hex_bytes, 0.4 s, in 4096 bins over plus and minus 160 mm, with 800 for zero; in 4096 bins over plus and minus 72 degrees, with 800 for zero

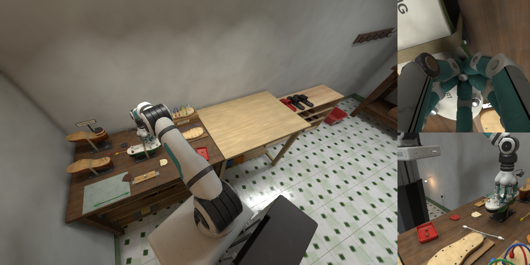R -366 849 678, 0 100 0, 74 0 68, 11, tips 0 -13 146, 12 -5 146, 8 10 146, -7 12 146, -14 -4 146. Base. Camera 978, 0 75 66, 100 0 0

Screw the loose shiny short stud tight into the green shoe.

8008008007FC807CFCFFF800800800800800800800800800800800800800800800800800800
